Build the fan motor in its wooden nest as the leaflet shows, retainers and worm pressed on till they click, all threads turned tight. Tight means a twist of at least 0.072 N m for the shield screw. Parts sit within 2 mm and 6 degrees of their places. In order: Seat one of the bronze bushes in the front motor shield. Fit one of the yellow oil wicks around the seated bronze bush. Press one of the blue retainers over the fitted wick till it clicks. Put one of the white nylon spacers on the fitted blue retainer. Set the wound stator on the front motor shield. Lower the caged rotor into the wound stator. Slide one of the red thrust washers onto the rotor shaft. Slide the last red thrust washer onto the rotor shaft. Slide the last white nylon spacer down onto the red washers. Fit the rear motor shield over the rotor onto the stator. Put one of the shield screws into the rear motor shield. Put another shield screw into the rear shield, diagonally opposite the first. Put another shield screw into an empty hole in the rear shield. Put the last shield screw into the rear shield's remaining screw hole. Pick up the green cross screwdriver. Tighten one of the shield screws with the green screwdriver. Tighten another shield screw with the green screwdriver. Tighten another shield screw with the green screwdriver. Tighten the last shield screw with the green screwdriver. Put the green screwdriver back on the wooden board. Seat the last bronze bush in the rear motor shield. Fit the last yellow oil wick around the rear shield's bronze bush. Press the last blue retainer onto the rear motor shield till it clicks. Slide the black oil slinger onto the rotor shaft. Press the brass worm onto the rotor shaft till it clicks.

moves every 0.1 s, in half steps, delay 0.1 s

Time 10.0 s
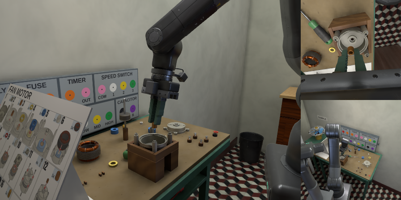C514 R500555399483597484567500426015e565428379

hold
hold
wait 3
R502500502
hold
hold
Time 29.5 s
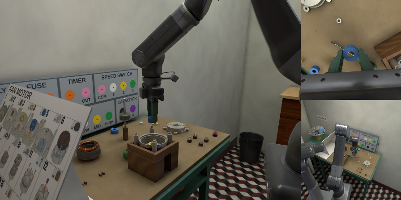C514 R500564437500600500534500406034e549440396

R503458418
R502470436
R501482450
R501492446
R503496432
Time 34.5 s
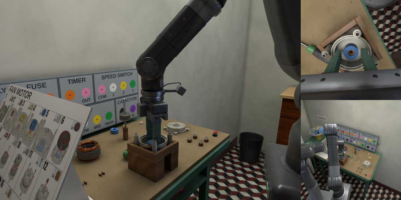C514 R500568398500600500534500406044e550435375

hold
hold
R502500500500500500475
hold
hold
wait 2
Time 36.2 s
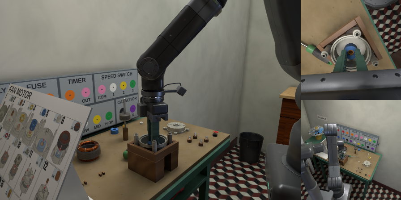C514 R500569398500600500534500406019e549435375

hold
hold
R502508500
R502486502
R503458508
R508436517
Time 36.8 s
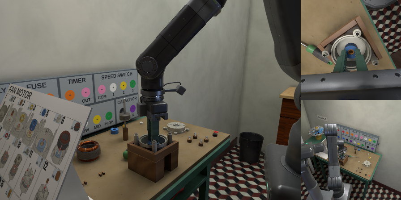C514 R500567398500600500534500406019e550435375

R515446542
R519470569500500500514
R522496592
R525512602
R526530604
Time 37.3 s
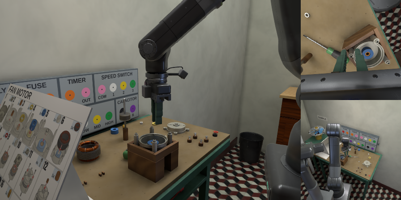C514 R504559415500600500534500406019e558432381

R527542600
R526552596
R524556594
R523556588
R522552580
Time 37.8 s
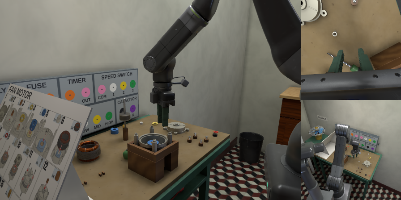C514 R511571441500600499534499406033e551439398

R516538559
R511524538
R506510517
hold
R500500498
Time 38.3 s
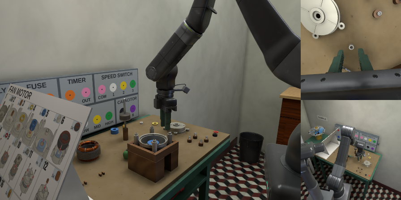C514 R513579453500600500534500406033e547446409

hold
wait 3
R501498496
hold
hold
hold
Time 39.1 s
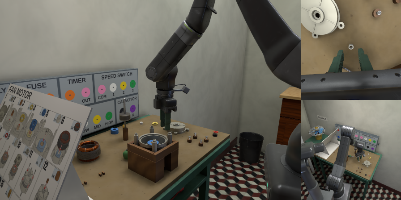C514 R513579453500600500534500406033e547446409

R502508498
R500520498
R500534498
R500542498
R500536498
R500524498
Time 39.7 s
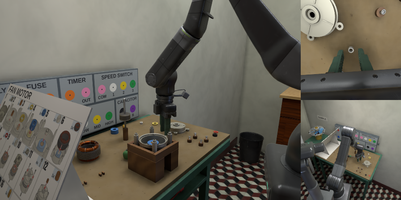C514 R513586453500600500534500406033e543450411

hold
R502502498
hold
R502500500500500502468
hold
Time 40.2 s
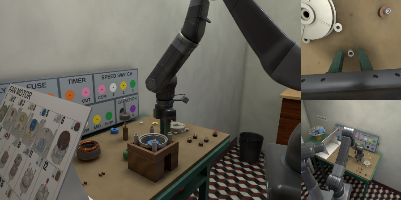C514 R513589452500600500534500406033e542452412

hold
R500498498
hold
hold
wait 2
R500482498
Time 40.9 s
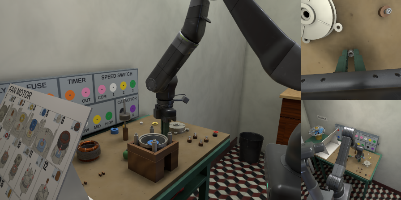C514 R513589453499600500534500406013e542452412

R501466494
R497450477
R493440459
R486436438
R484438423
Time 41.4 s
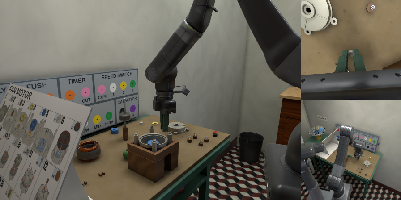C514 R512578447499600500534500406013e546445406

R483440417
R483440417
R483440419
R484444423
R487456434
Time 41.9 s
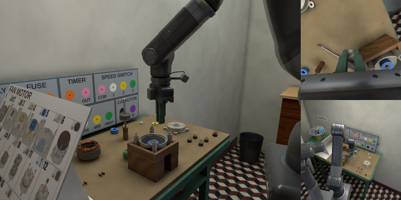C514 R507562425499600500534501406013e555435389

R489470444
R487484446
R486494440
R485500429
R486502425
